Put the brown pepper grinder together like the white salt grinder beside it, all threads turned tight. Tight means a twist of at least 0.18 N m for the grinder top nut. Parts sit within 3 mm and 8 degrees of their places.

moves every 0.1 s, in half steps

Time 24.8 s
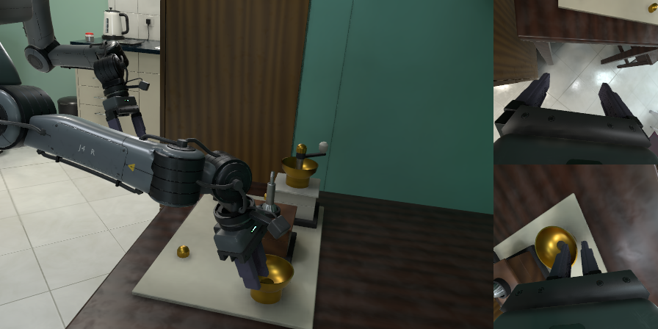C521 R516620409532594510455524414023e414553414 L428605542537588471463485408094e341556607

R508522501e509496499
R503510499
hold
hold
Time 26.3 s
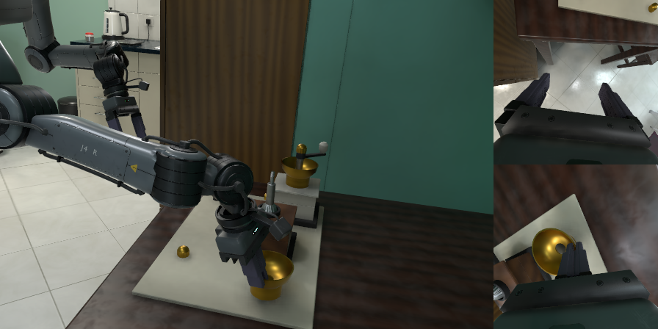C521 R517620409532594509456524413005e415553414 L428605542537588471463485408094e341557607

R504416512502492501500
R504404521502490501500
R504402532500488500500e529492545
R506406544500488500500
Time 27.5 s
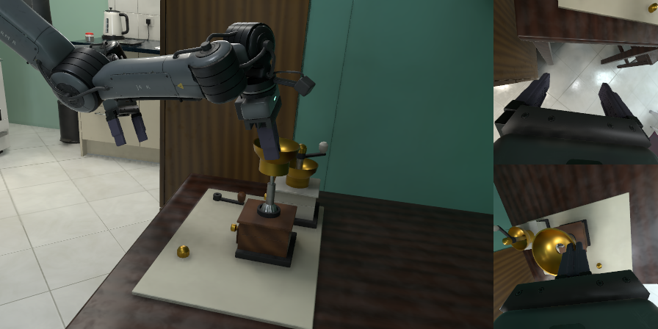C521 R521572445529594517478523405005e429544450 L428605542537588471463485408094e341557607

R502508538
R501506518502498501500
R502502510
hold
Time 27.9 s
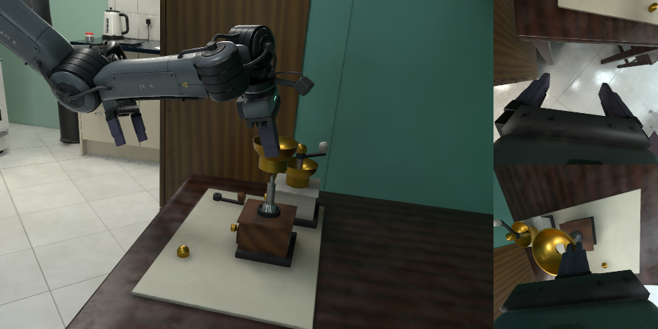C521 R521574450528594518480524405005e429544450 L428605542537588471463485408094e341557607

hold
hold
R501506498499500497500
R500518500
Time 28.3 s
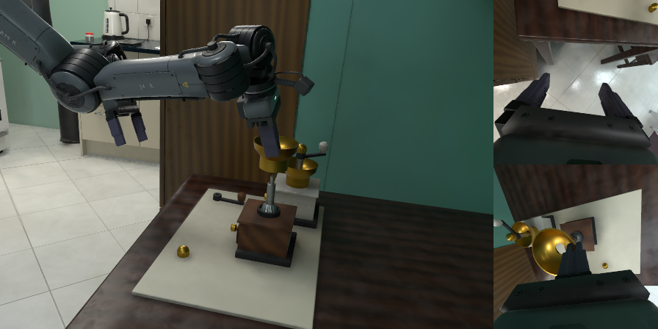C521 R521574450529594517480524405005e428545450 L428605542537588471463485408094e341556607

R498536499
R498548499
R499556497503500499500
R499560497505500498500
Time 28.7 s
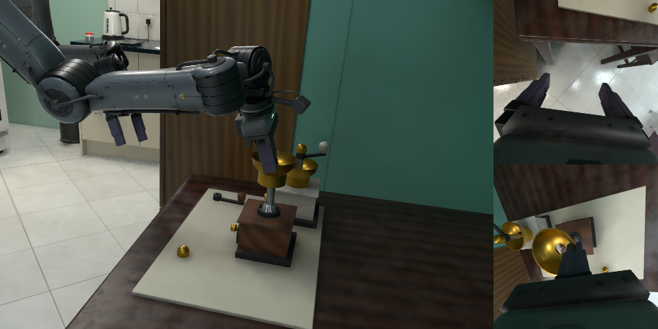C521 R521584450529594517480524405005e425549442 L428605542537588471463485408094e341556607

R498556495510500496500
R499548493513500495500
R498540495512500496500
R500530496508500497500
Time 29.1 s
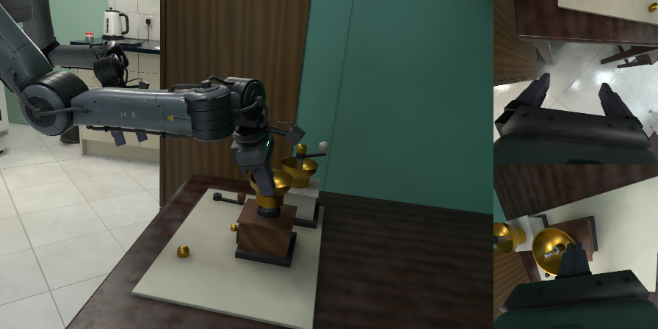C521 R521595449532591525481532407005e421552436 L428605542537588471463485408094e341556607

R499522497505500498500
R501512498
R502506501
R502502505
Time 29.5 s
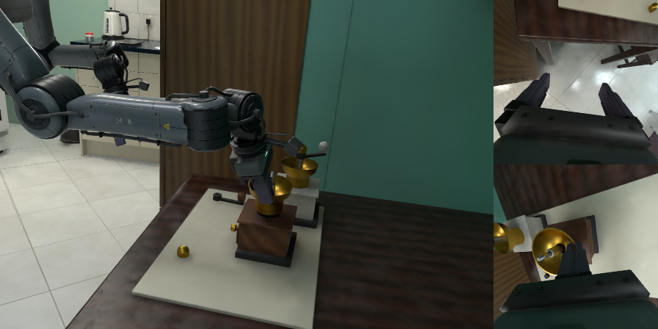C521 R521599449533591527481534408005e420553434 L428605542537588471463485408094e341556607

R502504505
R501506503497500501500
R501508503492500503500
R501506503488500504500
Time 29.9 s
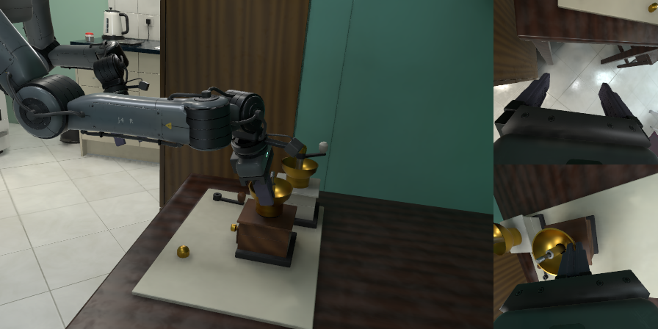C521 R521600450532591525481532407005e421553433 L428605542537588471463485408094e341557607

R501504503488500504500
R501502503490500502500
R501500503495500502500
R500500500497500501500
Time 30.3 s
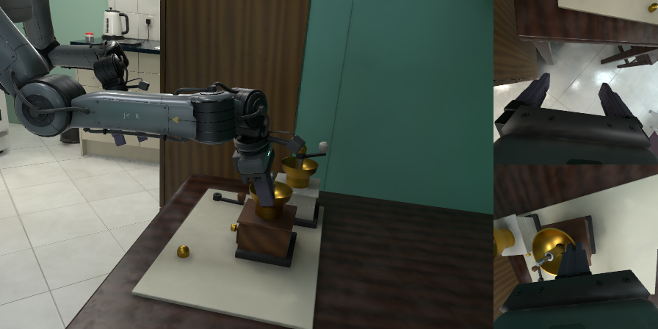C521 R521601450529594517480523405005e421552433 L428605542537588471463485408094e341556607

R500500500
hold
R500500500500500500519
hold
hold
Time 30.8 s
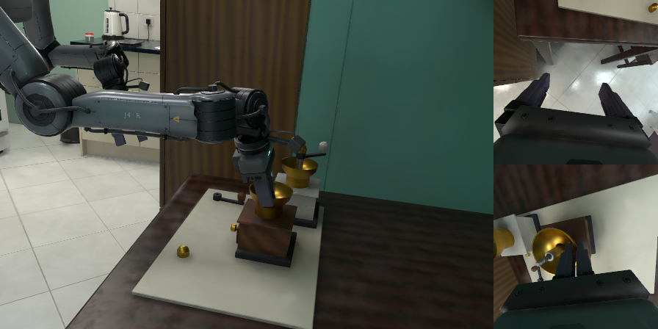C521 R521601450529594517480523405017e422552433 L428605542537588471463485408094e341557607

hold
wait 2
R500498500
R497486497
R491468496
